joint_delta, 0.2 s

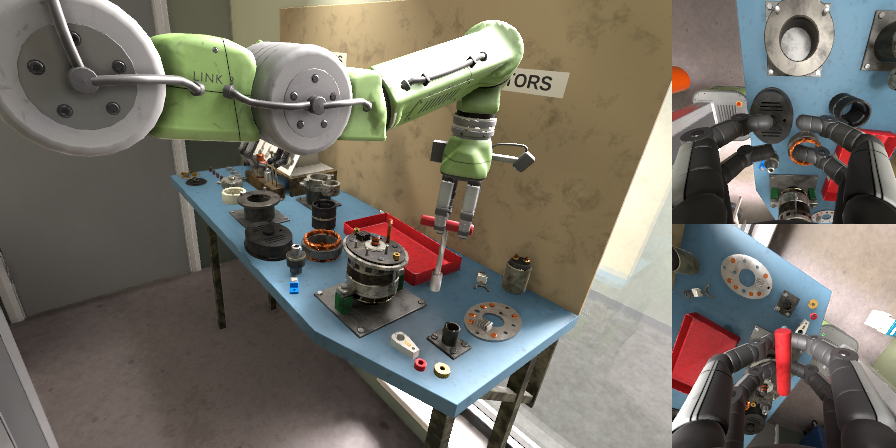R joints 0 1 69 34 133 130 -78, 562 -198 233, 0 0 -100, -86 -52 0, 10, tips 18 -13 145, 18 13 145, -18 12 145, -18 -14 145. L joints 19 -5 49 66 125 142 -74, 487 336 194, 0 -1 -100, 100 0 0, 22, tips 18 19 131, 18 -19 130, -18 -18 130, -18 18 130. Torso joints 835. Base. Camera 68 -541 500, 54 72 -43, 81 -58 4

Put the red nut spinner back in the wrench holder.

R536529396547535444721490t500529483i500458472m500459471r500541472 L500499500500500500500499t500500500i500500500m500501500r500499500 B500500500
